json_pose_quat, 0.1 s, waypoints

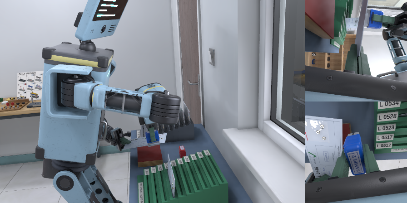R 293 -56 163, 8 8 -99, 12 -99 -7, 26. L 174 70 90, 54 -84 6, -17 -4 98, 0. Base. Camera 260 -1280 681, 4 96 -27, 99 -6 -8
{"right": {"position": [0.293, -0.056, 0.163], "rotation": [0.037, -0.997, -0.061, -0.044], "gripper": 0.026}, "left": {"position": [0.174, 0.070, 0.090], "rotation": [0.680, 0.670, 0.139, 0.262], "gripper": 0.000}, "base": [0.000, 0.000, 0.000]}

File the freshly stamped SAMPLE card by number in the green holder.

{"right": {"position": [0.310, -0.107, 0.213], "rotation": [0.028, -0.998, -0.040, -0.038], "gripper": 0.000}, "left": {"position": [0.184, 0.059, 0.110], "rotation": [0.690, 0.676, 0.017, 0.260]}}
